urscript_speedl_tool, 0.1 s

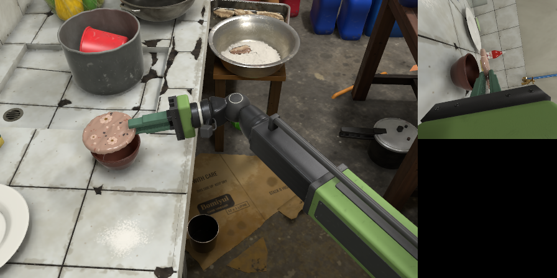R -191 705 677, -98 10 -14, -10 -99 -2, 12. Camera 817, -1 74 67, 100 1 0

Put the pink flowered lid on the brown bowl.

speedl(in_tool([0.000, -0.038, 0.004, 0.17, 0.00, 0.03]), a=5)
rq_move(255)
